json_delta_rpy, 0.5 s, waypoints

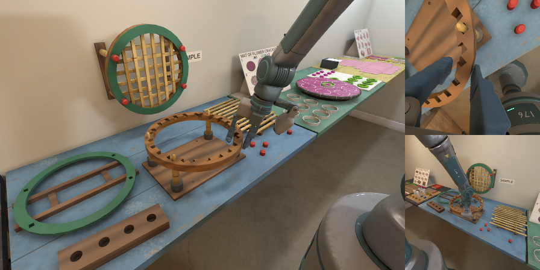R 466 35 118, 17 16 -97, -73 -64 -23, 41. Base. Camera 60 455 516, 71 -45 -54, -53 -85 0

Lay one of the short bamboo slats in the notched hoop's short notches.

{"arm": {"position": {"x": -1.0, "y": -1.6, "z": 79.0}, "rotation": {"roll": 0.1, "pitch": -0.1, "yaw": 0.0}}}
